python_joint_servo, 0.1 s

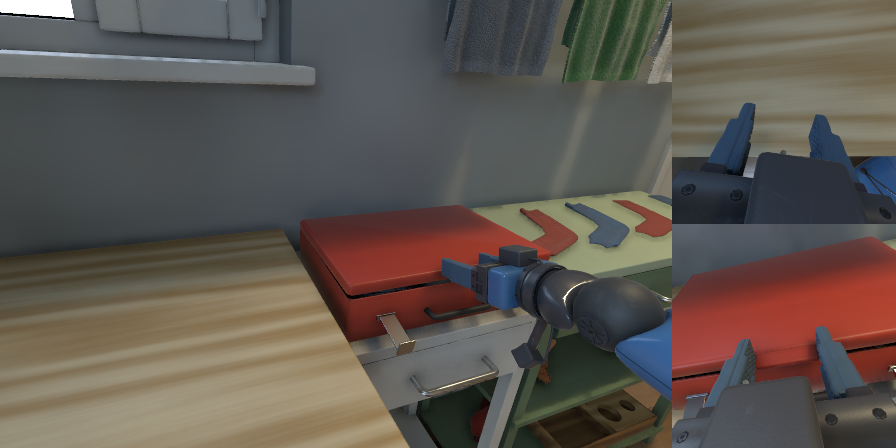R joints 22 -12 109 -17 -25 18, 528 -426 814, 84 -47 -29, -49 -87 -1, 60. L joints 3 -1 133 11 -97 -44, 498 197 880, 56 -16 -81, -62 -73 -29, 55. Torso joints 577. Base. Camera 365 111 1103, 57 -71 -41, -76 -64 5
right.servo_j([0.384, -0.207, 1.897, -0.293, -0.429, 0.313])
right.gripper.move(0.060)
left.servo_j([0.059, -0.016, 2.316, 0.198, -1.699, -0.767])
left.gripper.move(0.055)
torso.move(0.577)
base.move(0.000, 0.000, 0.000)

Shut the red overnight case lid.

right.servo_j([0.376, -0.210, 1.887, -0.328, -0.439, 0.345])
right.gripper.move(0.050)
left.servo_j([0.060, -0.017, 2.317, 0.199, -1.699, -0.767])
